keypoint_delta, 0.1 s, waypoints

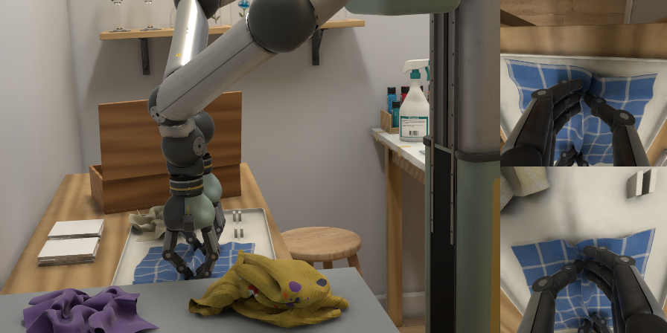R -120 489 1517, -1 100 0, 100 1 -5, 0, tips 0 -8 144, 23 9 146, 0 9 146, -23 9 146. L -125 489 1353, 1 100 0, -100 1 -1, 3, tips 0 9 144, 23 -10 146, 0 -12 147, -23 -10 147. Base. Camera 511, -1 22 98, 100 5 0

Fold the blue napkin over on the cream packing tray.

R500500501499500500499500500t500502499i500500500m500495498r500501500 L498500499508501500499500500t500497499i500500500m500508498r500500500 B500500500
